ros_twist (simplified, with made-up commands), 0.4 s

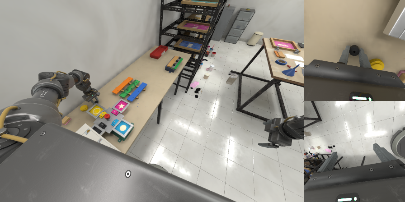R 505 -462 203, 31 -14 -94, -93 17 -33, 110. L 464 676 21, 0 0 -100, -99 15 0, 29. Base. Head 20 52. Camera 121 26 728, 58 21 -78, 34 -94 0

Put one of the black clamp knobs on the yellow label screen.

right_twist: {linear: {x: 0.000, y: 0.000, z: 0.000}, angular: {x: 0.00, y: 0.00, z: 0.00}}
right_gripper: {position: 0.110}
left_twist: {linear: {x: -0.001, y: 0.000, z: 0.067}, angular: {x: 0.00, y: 0.00, z: 0.00}}
left_gripper: {position: 0.000}
cmd_vel: {linear: {x: 0.000, y: 0.000}, angular: {z: 0.000}}
head: {pan: 0.00, tilt: 0.00}
